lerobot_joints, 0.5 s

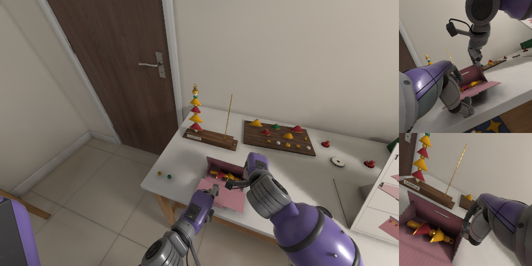R joints 41 29 -48 119 -13 -74 67, 492 -77 86, 33 9 -94, 94 -14 32, 0, tips 17 37 106, 19 50 108, 7 45 63, -10 43 56. L joints -6 15 -29 124 -40 -19 51, 360 15 59, 56 -34 -76, -78 10 -62, 26, tips 16 -18 107, 16 -75 107, 6 -44 74, -10 -40 66. Torso joints 456. Base. Camera 155 19 566, 70 17 -69, 23 -97 0
{"right_j1.pos": 40.8, "right_j2.pos": 29.0, "right_j3.pos": -48.5, "right_j4.pos": 119.0, "right_j5.pos": -13.1, "right_j6.pos": -74.5, "right_j7.pos": 66.7, "right_grip.pos": 0, "right_thumb_x.pos": 17.4, "right_thumb_y.pos": 37.4, "right_thumb_z.pos": 106.1, "right_index_x.pos": 19.4, "right_index_y.pos": 50.3, "right_index_z.pos": 107.9, "right_middle_x.pos": 6.6, "right_middle_y.pos": 44.9, "right_middle_z.pos": 63.0, "right_ring_x.pos": -10.1, "right_ring_y.pos": 42.6, "right_ring_z.pos": 55.9, "left_j1.pos": -6.1, "left_j2.pos": 14.6, "left_j3.pos": -28.7, "left_j4.pos": 123.6, "left_j5.pos": -40.1, "left_j6.pos": -19.1, "left_j7.pos": 51.2, "left_grip.pos": 27, "left_thumb_x.pos": 16.3, "left_thumb_y.pos": -17.8, "left_thumb_z.pos": 106.7, "left_index_x.pos": 16.3, "left_index_y.pos": -74.8, "left_index_z.pos": 107.4, "left_middle_x.pos": 6.2, "left_middle_y.pos": -43.5, "left_middle_z.pos": 73.9, "left_ring_x.pos": -10.1, "left_ring_y.pos": -40.4, "left_ring_z.pos": 66.0, "t1.pos": 455.7, "forward.pos": 0.0, "left.pos": 0.0, "turn_left.pos": 0.0}

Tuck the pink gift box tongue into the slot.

{"right_j1.pos": 43.4, "right_j2.pos": 28.2, "right_j3.pos": -46.8, "right_j4.pos": 117.8, "right_j5.pos": -6.2, "right_j6.pos": -77.0, "right_j7.pos": 64.0, "right_grip.pos": 0, "right_thumb_x.pos": 18.7, "right_thumb_y.pos": 49.4, "right_thumb_z.pos": 99.0, "right_index_x.pos": 21.9, "right_index_y.pos": 38.2, "right_index_z.pos": 99.6, "right_middle_x.pos": 6.6, "right_middle_y.pos": 45.0, "right_middle_z.pos": 62.9, "right_ring_x.pos": -10.0, "right_ring_y.pos": 41.8, "right_ring_z.pos": 56.1, "left_j1.pos": -6.0, "left_j2.pos": 13.0, "left_j3.pos": -29.1, "left_j4.pos": 121.9, "left_j5.pos": -43.5, "left_j6.pos": -18.6, "left_j7.pos": 53.4, "left_grip.pos": 24, "left_thumb_x.pos": 16.2, "left_thumb_y.pos": -20.1, "left_thumb_z.pos": 106.5, "left_index_x.pos": 16.3, "left_index_y.pos": -73.0, "left_index_z.pos": 107.4, "left_middle_x.pos": 6.2, "left_middle_y.pos": -43.5, "left_middle_z.pos": 74.9, "left_ring_x.pos": -10.1, "left_ring_y.pos": -40.2, "left_ring_z.pos": 66.5, "t1.pos": 455.5, "forward.pos": 0.1, "left.pos": 0.0, "turn_left.pos": 0.0}
